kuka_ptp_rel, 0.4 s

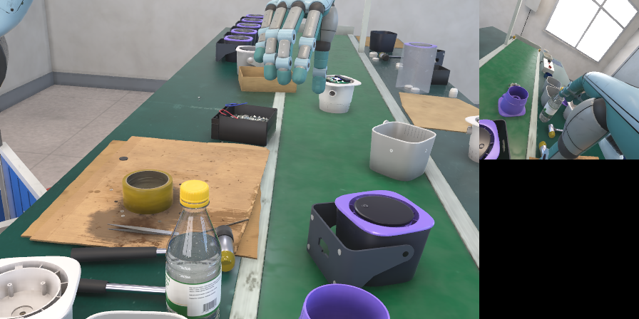R joints -74 30 -7 78 -43 115 133, 560 516 283, 24 -24 -94, 43 -85 32, 114, tips 18 -13 147, 25 124 148, 5 124 149, -15 126 145, -33 123 122. Camera 1038 7 448, -71 58 -40, 62 79 5

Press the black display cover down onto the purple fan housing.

END
